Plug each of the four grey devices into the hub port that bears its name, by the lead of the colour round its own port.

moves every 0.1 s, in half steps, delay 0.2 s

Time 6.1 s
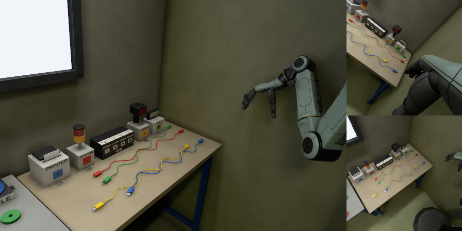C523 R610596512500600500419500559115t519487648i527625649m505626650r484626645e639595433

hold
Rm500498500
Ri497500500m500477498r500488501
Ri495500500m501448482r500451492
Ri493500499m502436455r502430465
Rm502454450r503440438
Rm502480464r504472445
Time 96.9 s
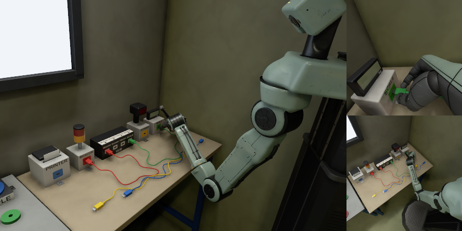C523 R502654562445568549565499576004t520540648i521572650m508554576r487551567e562660449

R494500503498502500500t504523492i504477491
R494500503496504501500i504476490
R492500503t504524491
R489502506i503475490
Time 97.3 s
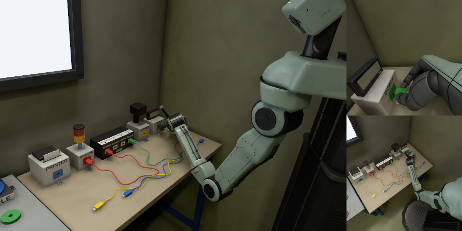C523 R502654562445568549566499575003t520541648i522571650m508554576r487551567e561659449

R489502506
R487502506
R481506507
R479508507500500500500t506523492
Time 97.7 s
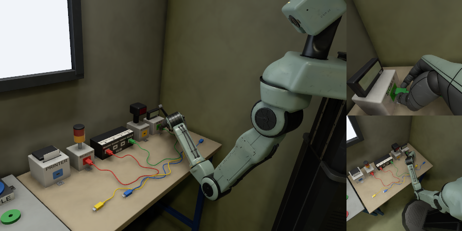C523 R501654562446569549567500574002t520541648i521572650m508554576r487551567e560659450

R475508510
R475508510t502523492
R475508510
Rt502517494i503480493
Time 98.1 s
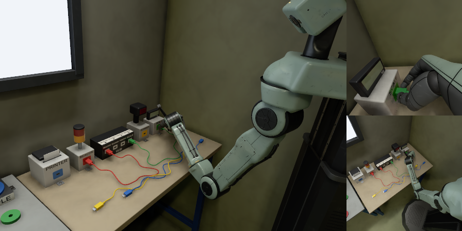C523 R500654563447569549568500574002t519542647i521572650m508554576r487551567e559658451

R481508509t502506498i501493498
R489506508t501499500i500499500
R497504505i500499500
R503502504t502498501i500499500
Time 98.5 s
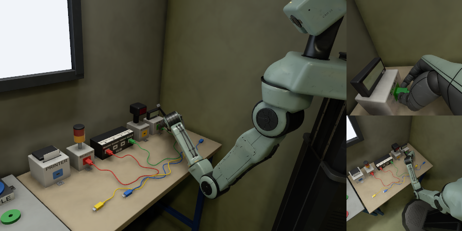C523 R499654563447569549568500574002t518543647i521574650m508554576r487551567e558658451

Rt501498500i500500499
Rt501497500i500502499
R502500502t501494500i499505499m500499503r500499504
Rt501495501m500497505r500498506
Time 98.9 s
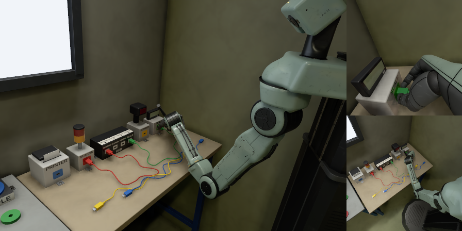C523 R499654563446569549567500574005t518540648i521575650m508554576r487551567e559658451

Rm500499509r500499506
R500500498t500498501i500500501m500500505r500499507
R497500496m500500503r500499506
Rm500500503r500499505
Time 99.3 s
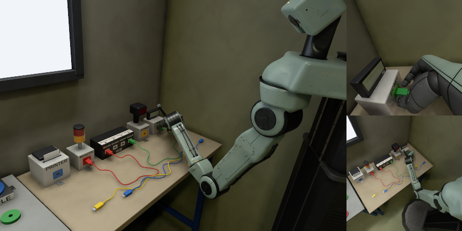C523 R499654564446569549567500574012t519534648i520580649m508551581r487550572e559658451

hold
hold
R513480490m499500503r500500501
R525462480502498498500
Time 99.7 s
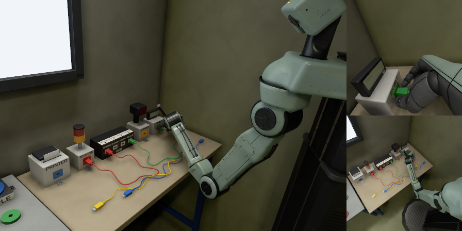C523 R499654563446569549567500574013t519533649i520579650m509552586r487549579e559658451

R529462476503492490500m500501502
R527472476505484479500m500501501
R523482477506480475500
R519490479506480473500
